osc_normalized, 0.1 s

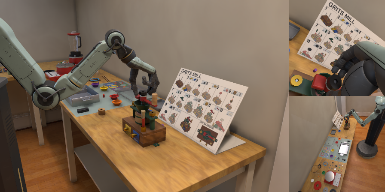R 152 -586 999, 0 0 -100, 21 -98 0, 41, tips 19 25 149, 31 85 150, 8 85 150, -13 49 74. Base. Camera -849 -451 1327, 94 -13 -33, -14 -99 0

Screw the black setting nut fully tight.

[0.001, -0.001, -0.003, 0.000, -0.004, 0.128, 0.30, 0.000, 0.000, 0.000, 0.000, 0.000, 0.000, 0.000, 0.000, 0.000, 0.000, 0.002, 0.006, 0.000, 0.000, 0.000]
